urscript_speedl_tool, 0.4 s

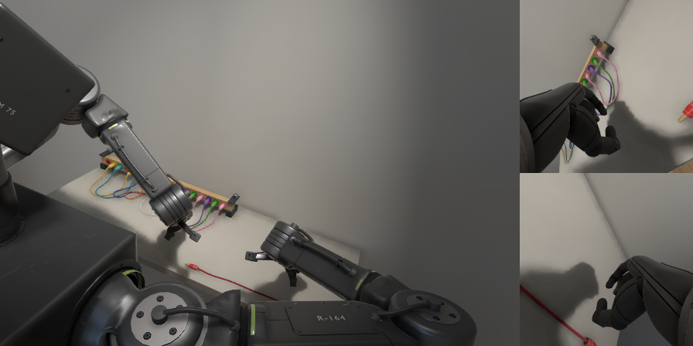R 189 598 559, 30 95 -10, 32 0 95, 10, tips 15 23 91, 14 56 92, 6 36 62, -8 34 55, -18 32 50. L -130 597 664, -31 94 10, -32 0 -95, 11, tips 14 -23 91, 14 -56 92, 5 -37 62, -8 -34 55, -18 -33 50. Base. Camera 647, 8 50 86, 99 -16 0

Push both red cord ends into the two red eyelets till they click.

speedl(in_tool([0.006, 0.002, -0.004, 0.00, -0.01, 0.00]), a=5) # right
rq_move(222) # right
set_thumb([0.000, 0.000, 0.000]) # right
set_index([0.000, 0.000, 0.000]) # right
set_middle([0.000, 0.000, 0.000]) # right
set_ring([0.000, 0.000, 0.000]) # right
set_little([0.000, 0.000, 0.000]) # right
speedl(in_tool([-0.006, -0.002, 0.004, 0.00, 0.01, 0.00]), a=5) # left
rq_move(221) # left
set_thumb([0.000, 0.000, 0.000]) # left
set_index([0.000, 0.000, 0.000]) # left
set_middle([0.000, 0.000, 0.000]) # left
set_ring([0.000, 0.000, 0.000]) # left
set_little([0.000, 0.000, 0.000]) # left
set_base([-0.026, -0.045, 0.000])
